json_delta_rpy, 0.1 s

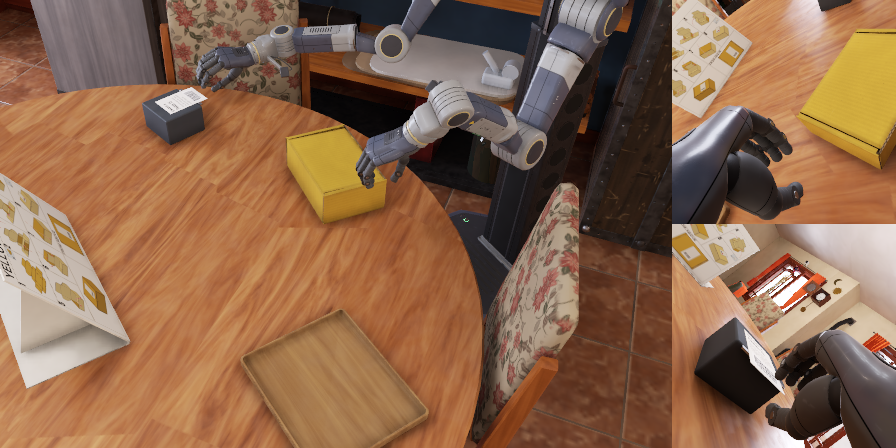R 707 -436 86, 68 -18 -72, 74 19 65, 27, tips 15 27 124, 21 68 125, 4 70 125, -12 69 122, -27 72 109. L 555 199 173, -5 -7 -100, -83 56 0, 32, tips 15 -24 124, 21 -70 125, 4 -70 125, -13 -71 122, -28 -73 109. Base. Camera 1171 1096 1038, -36 -64 -68, -88 48 2

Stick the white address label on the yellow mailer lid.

{"right": {"position": {"x": 0.3, "y": 0.0, "z": -0.6}, "grip": 0.30}}
